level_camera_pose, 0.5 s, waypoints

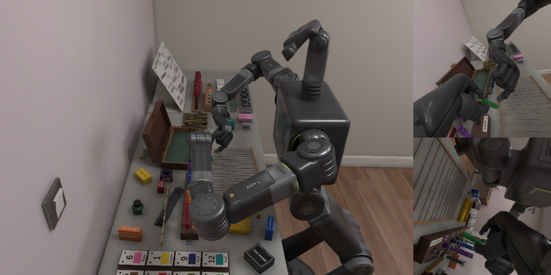R 42 816 1143, -56 48 -68, 77 0 -64, 11, tips 16 29 125, 15 65 126, 7 43 74, -10 40 66, -21 39 60. L 14 801 1109, 26 91 34, 39 22 -89, 3, tips 15 -33 124, 16 -57 126, 7 -45 63, -10 -43 56, -22 -42 50. Base. Camera 980, 1 56 83, 100 -2 0
R510704536444548432577500436011t500500500i500500500m500500500r500500500l500500500 L503700527526591534539522411003t500500500i500500500m500500500r500500500l500500500 B500500500

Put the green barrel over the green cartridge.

R521704537475577442563468429011 L498678515520595523519519404000t501492498i501507497m500501500r500501500l501500500
